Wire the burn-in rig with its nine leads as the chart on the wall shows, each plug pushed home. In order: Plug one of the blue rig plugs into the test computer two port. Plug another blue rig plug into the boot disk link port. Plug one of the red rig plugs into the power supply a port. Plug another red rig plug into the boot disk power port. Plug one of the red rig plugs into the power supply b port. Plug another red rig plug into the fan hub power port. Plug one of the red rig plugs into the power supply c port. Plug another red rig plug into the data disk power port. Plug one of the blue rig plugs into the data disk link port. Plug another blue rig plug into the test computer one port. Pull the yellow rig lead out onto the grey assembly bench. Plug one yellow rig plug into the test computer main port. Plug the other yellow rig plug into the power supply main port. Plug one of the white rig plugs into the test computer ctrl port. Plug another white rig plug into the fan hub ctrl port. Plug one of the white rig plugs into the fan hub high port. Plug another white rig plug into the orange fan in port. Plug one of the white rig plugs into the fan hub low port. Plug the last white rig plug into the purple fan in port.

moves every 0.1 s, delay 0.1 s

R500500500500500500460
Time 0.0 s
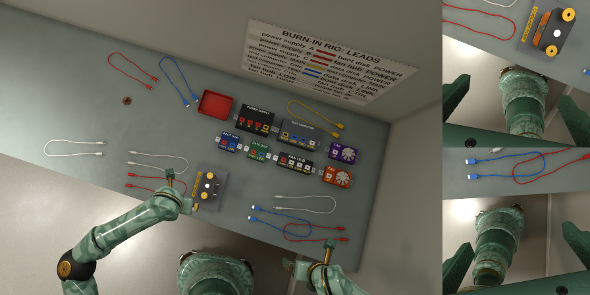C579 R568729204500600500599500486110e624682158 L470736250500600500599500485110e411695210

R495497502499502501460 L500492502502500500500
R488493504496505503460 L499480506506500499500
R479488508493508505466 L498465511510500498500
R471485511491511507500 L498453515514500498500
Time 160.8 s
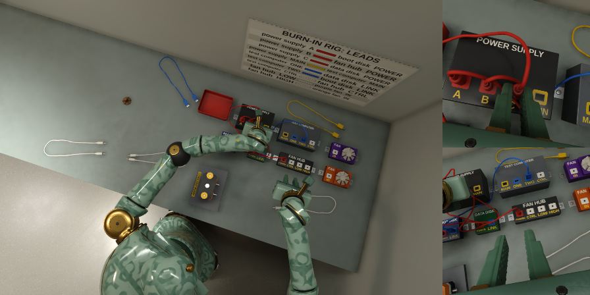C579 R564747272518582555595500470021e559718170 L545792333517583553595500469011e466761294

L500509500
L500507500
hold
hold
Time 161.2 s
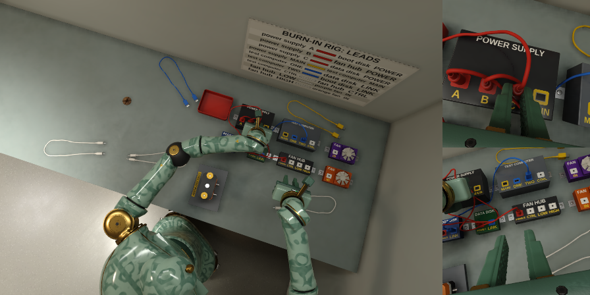C579 R564747271518582555595500470021e559718170 L545793333517583554595500470012e465762294

L500508500
L501510501
L501513502
L501515502
L501513502
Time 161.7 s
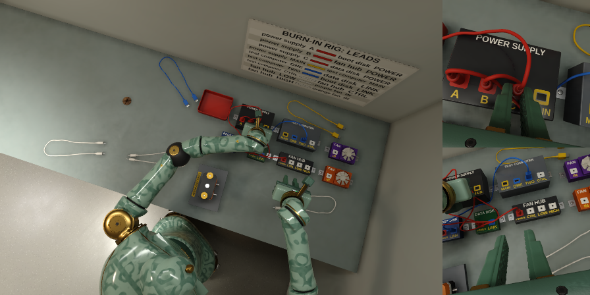C579 R563747271518582555595500470021e559718170 L545794333517583553595500469012e465762294

hold
hold
L501515502
L501516502
hold
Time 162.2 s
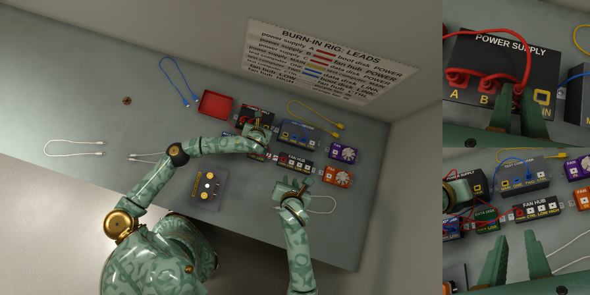C579 R563747271518582555595500470021e559718170 L545795333517582554595500470011e465763294

hold
L500508500
L500501499497500501510
L500499499
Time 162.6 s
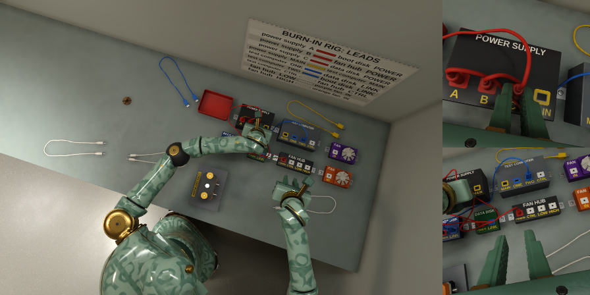C579 R564747272518582555595500470021e560718170 L545795333517582554595500470011e465763295

hold
hold
hold
hold
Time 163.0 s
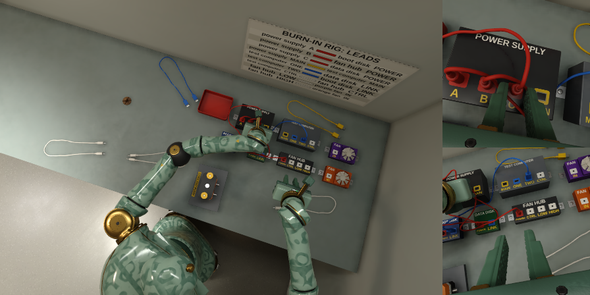C579 R564747272518582555595500470021e559718170 L545794333517583553595500470021e466762294

hold
L499500499
L498494496
L496484492
L492472488498498498500
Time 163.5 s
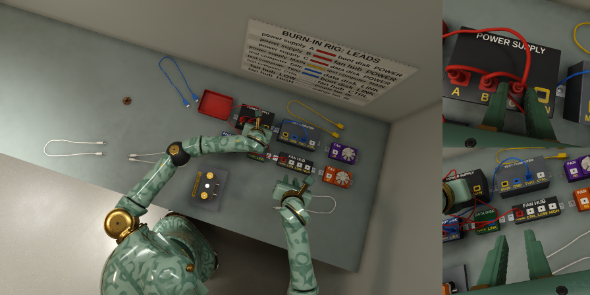C579 R564747272518582555595500470021e559718170 L545793332517583553595500470021e465762295

L484463487494495496500
L478464492490492495500
L475474500488490494500
L475485506487488493528
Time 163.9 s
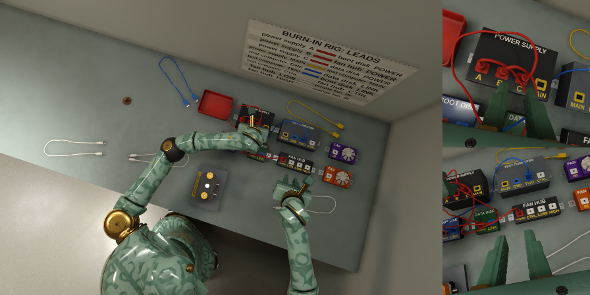C579 R564747272518582555595500470021e559718170 L538779328518587546597492477021e461756298

L476491510486487492500
L477494511486488492500
L478495512486488493500
L478495512486488493500
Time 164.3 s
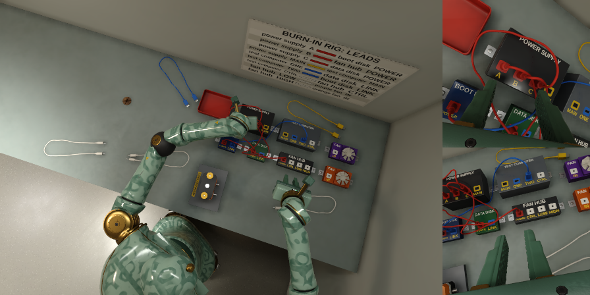C579 R564747272518582555595500470021e559718170 L528776332522592532598478497049e452754302

L478495511486488493500
L478495511487488492500
L478494511487488492500
L478494512487489492500
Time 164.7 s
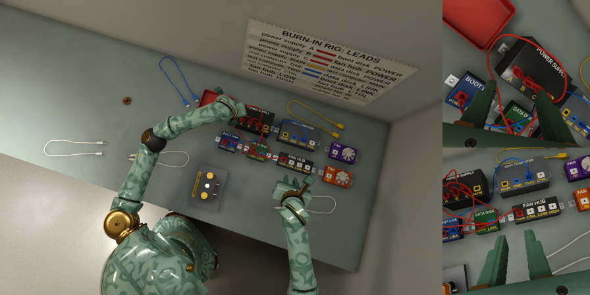C579 R564747272518582555595500470021e559718170 L519774337528594518593469519049e444754306

L478494512487489493500
L479495512486488493500
L479494511486488492500
L478494512487488492500
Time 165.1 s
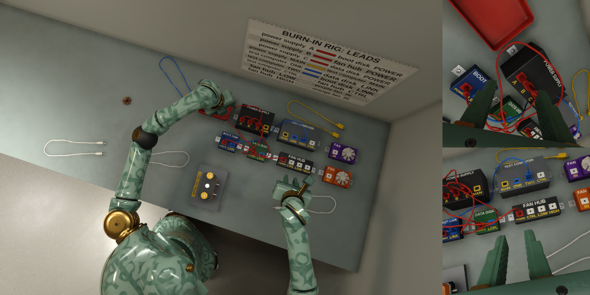C579 R564747272518582555595500470021e559718170 L511772342536593505584465541049e436754308

L478493512487489493500
L479493512487489493500
L479493512487488492500
L479494512487488492500
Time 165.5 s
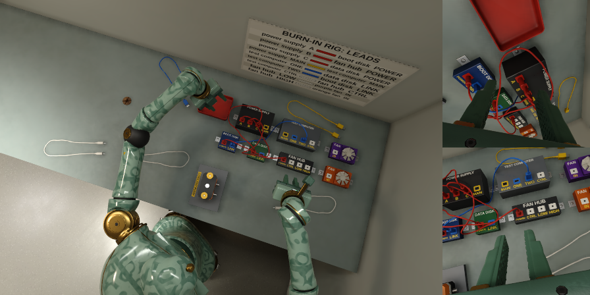C579 R564747272518582555595500470021e559718170 L502769347546588494572466560049e428754310

L479493513487488493500
L479493513486488493500
L479492513487488492500
L479493513487488492500
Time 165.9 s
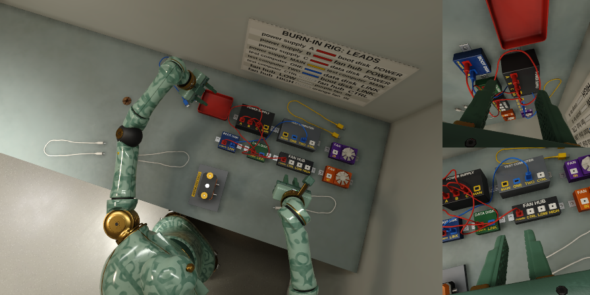C579 R564747272518582555595500470021e559718170 L493767353557581487557473578049e421755310

L479493513487489492500
L479493513487489493500
L479492513487488493500
L479492513487488493500
